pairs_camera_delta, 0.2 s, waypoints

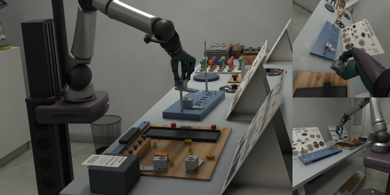R 136 -65 1726, 6 97 25, 64 -23 74, 22, tips 15 28 124, 24 65 125, 6 65 125, -10 42 56, -22 42 51. Base. Camera 568, -6 -97 -25

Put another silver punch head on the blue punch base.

position x=+40 y=-36 z=+128 rotation rx=-0.1 ry=-8.4 rz=-2.5 grip=-14 thumb thumb_x=+3 thumb_y=+29 thumb_z=-11 index index_x=-2 index_y=-14 index_z=-5 middle middle_x=-1 middle_y=-15 middle_z=-6 ring ring_x=+0 ring_y=-1 ring_z=+1 little little_x=+1 little_y=-2 little_z=+1 | base forward=+0 left=+1 turn_left=+0.0
